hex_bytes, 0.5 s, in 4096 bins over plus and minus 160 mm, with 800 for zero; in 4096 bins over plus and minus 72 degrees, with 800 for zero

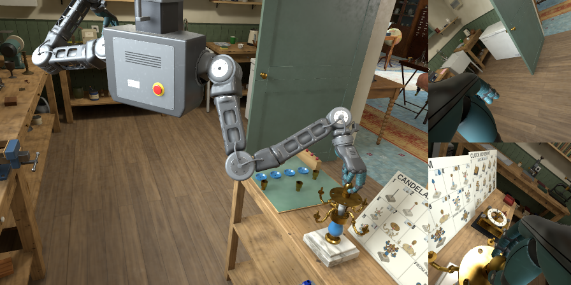R 480 578 865, 1 100 0, 33 0 -94, 19, tips 16 31 124, 25 64 125, 6 65 125, -10 43 56. L -498 290 1666, 0 100 0, -43 0 -90, 96, tips 15 12 123, 21 -106 124, 4 -106 125, -13 -107 122. Base. Camera 861, 3 46 89, 100 -6 0

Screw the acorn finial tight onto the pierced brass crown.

7E18157F480280179BD9C7EF6C087381C8A28338028A583F800800800800800800800800800000800800800800800800800800800800800800800800800
